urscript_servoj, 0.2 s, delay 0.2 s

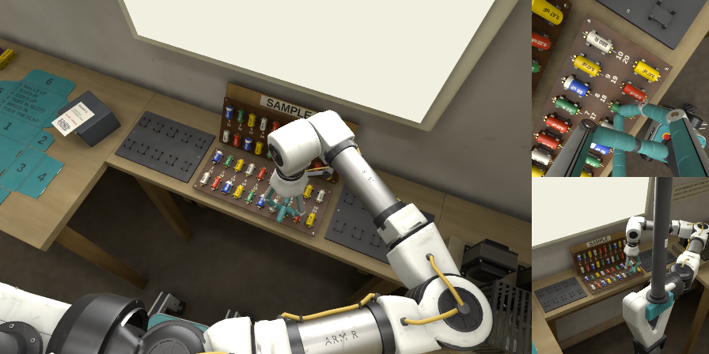R joints 95 71 -88 115 -91 91 54, 446 -283 32, 0 0 -100, -99 16 0, 32, tips 0 53 154, 4 2 198, -9 3 201. Torso joints 247. Base. Camera 96 -334 873, 45 13 -88, 24 -97 -2
servoj([1.6631, 1.2317, -1.5279, 2.0135, -1.5819, 1.5816, 0.9453])
rq_move(208)
set_thumb([0.000, 0.053, 0.154])
set_index([0.004, 0.002, 0.198])
set_middle([-0.009, 0.003, 0.201])
set_torso([0.247])
set_base([0.000, 0.000, 0.0000])

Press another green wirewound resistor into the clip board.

servoj([1.6853, 1.2740, -1.5243, 2.0170, -1.5659, 1.5976, 0.9062])
rq_move(214)
set_index([0.007, 0.004, 0.198])
set_middle([-0.005, 0.002, 0.198])
set_base([0.000, 0.000, 0.0001])
